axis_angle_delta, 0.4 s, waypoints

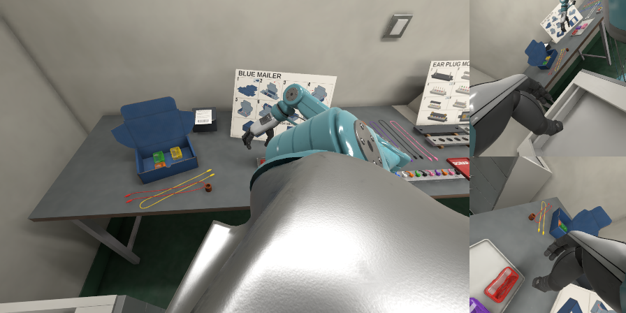R 214 -597 903, 6 -9 -99, 85 52 0, 52, tips 15 13 125, 21 80 126, 4 81 126. L 467 229 1097, -2 0 -100, -24 97 0, 52, tips 15 -13 125, 21 -80 125, 4 -80 125. Base. Head -67 47. Camera 88 -74 1396, 27 -63 -73, -92 -39 0

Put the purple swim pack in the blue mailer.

right position: -9.6 -2.7 -2.0; rotation: 0.00 0.06 -1.00 6.5; gripper: 5.3; thumb: 0.0 0.0 0.0; index: 0.0 -0.1 0.0; middle: 0.0 -0.1 0.0
left position: 0.0 0.0 0.0; gripper: 5.2; thumb: 0.0 0.0 0.0; index: 0.0 0.1 0.0; middle: 0.0 0.0 0.0
